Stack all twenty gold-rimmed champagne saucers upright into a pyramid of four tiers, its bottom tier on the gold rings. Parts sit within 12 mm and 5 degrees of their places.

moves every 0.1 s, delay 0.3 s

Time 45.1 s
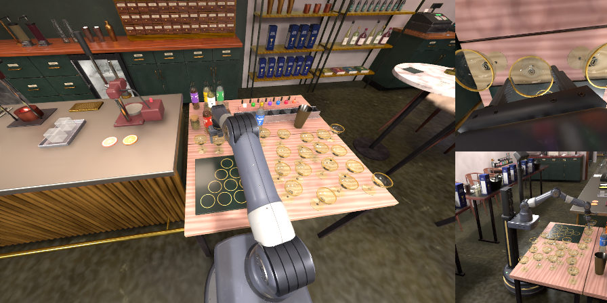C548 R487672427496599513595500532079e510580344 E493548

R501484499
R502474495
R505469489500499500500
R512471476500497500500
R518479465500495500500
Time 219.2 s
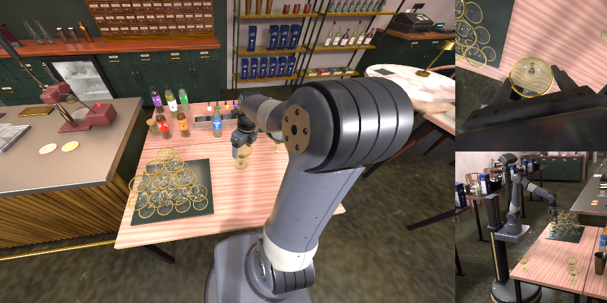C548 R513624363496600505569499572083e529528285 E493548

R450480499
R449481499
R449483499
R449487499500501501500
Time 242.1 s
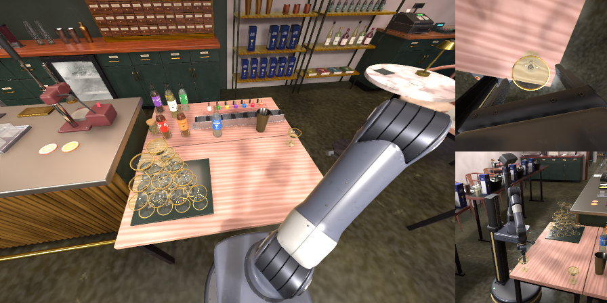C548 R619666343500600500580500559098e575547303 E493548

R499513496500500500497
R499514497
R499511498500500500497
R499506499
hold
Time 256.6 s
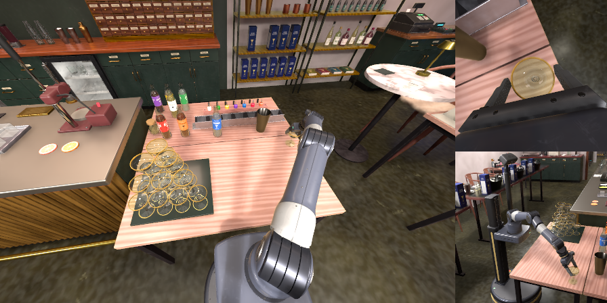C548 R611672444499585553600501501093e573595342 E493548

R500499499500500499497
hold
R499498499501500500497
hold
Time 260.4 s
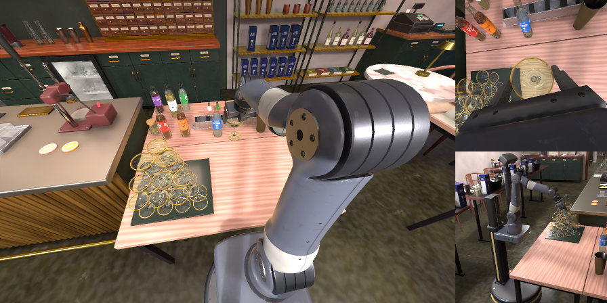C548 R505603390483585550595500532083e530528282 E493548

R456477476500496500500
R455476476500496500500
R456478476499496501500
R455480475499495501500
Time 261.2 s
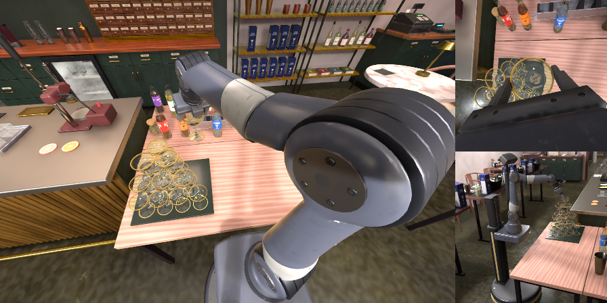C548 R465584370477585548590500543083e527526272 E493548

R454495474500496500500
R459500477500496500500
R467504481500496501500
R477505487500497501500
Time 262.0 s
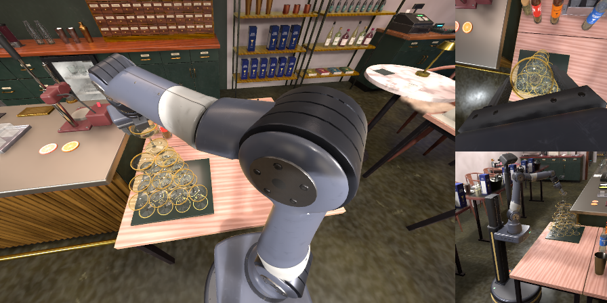C548 R430582352472585545585500553083e516528276 E493548

hold
hold
hold
hold
R502499500
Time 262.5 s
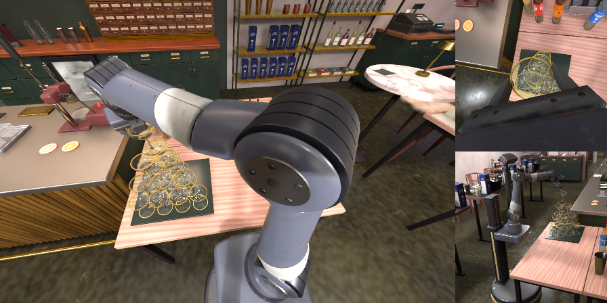C548 R429583351472585545585500553083e515528276 E493548

R503499501
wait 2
R502499499
hold
R501500499
R501505499
R501510500
R501512500
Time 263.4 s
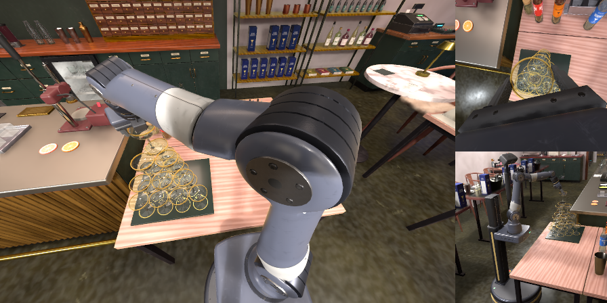C548 R430583352472585545585500553083e515528276 E493548

R501512499
R501509499
R502505500
R502502500
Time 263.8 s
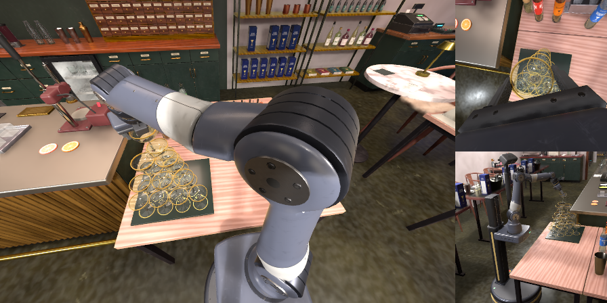C548 R429587352472585545585500553083e515528276 E493548

R501502500500500500511
hold
hold
hold
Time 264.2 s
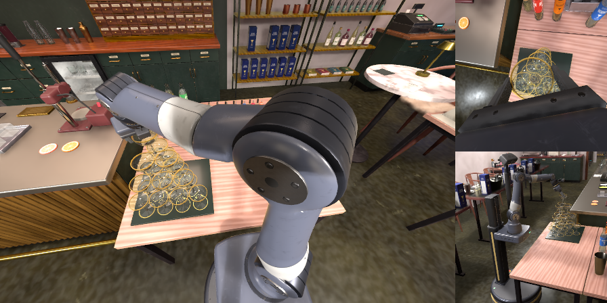C548 R429590351472585545585500553083e515529276 E493548

hold
hold
R502492499
R503483500
R506472501500501501500
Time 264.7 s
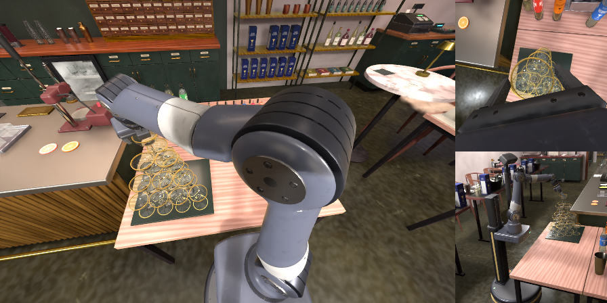C548 R429590352472585545584500553094e515529276 E493548

R512467504500503501516
R527469508500507500500
R541478513500510500500
R550488516500511500500
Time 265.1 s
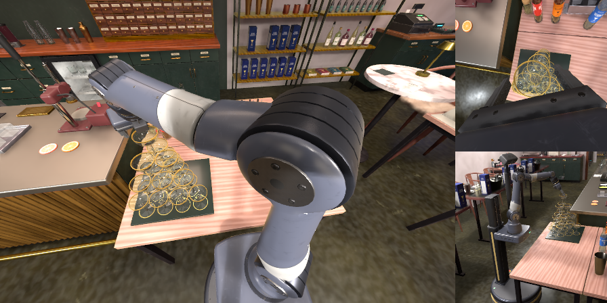C548 R431582352472585545585500552094e516528276 E493548

R554496516500511500500
R554499516500511500500
R552499516500510500500
R546499514500509499500
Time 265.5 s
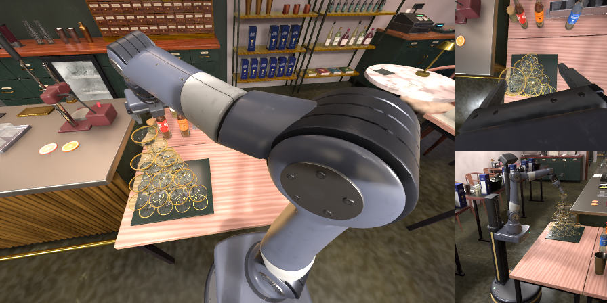C548 R449574357479585549592500540110e523527272 E493548

R538499512500508499500
R527500508500506500500
R518500505500504500500
R510500503
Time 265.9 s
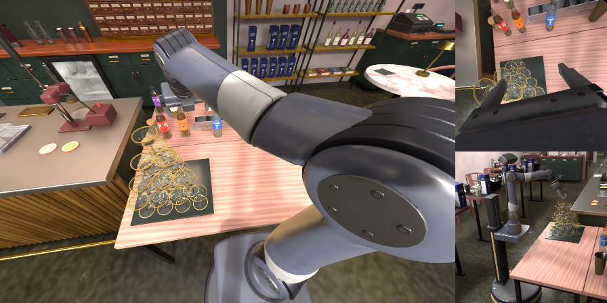C548 R470574363486585551596500526110e530526267 E493548

hold
hold
hold
hold
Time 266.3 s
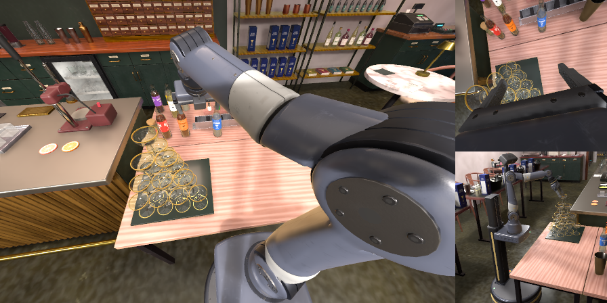C548 R476574366488585552598500522110e532526265 E493548

hold
R500500499
hold
hold
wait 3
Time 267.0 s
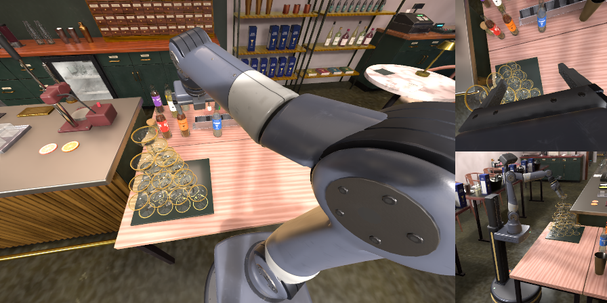C548 R476574365489585552598500522110e532526266 E493548

hold
hold
hold
hold
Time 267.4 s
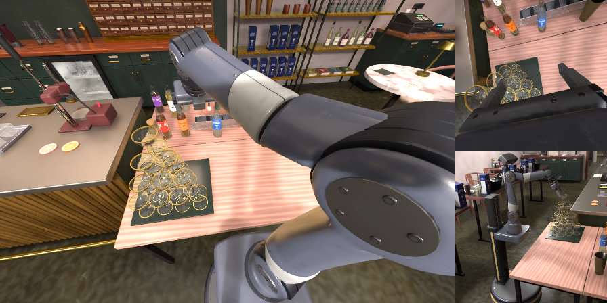C548 R476574365488585552598500522110e532526266 E493548

hold
hold
hold
hold
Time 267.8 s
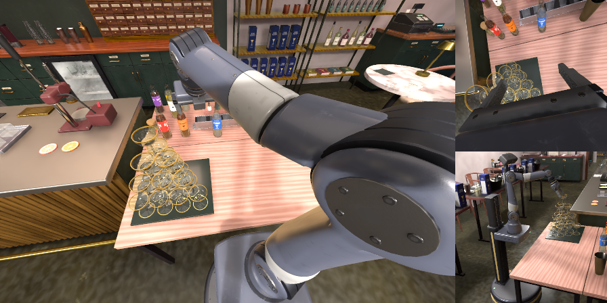C548 R476574365488585552598500522110e532526266 E493548

done
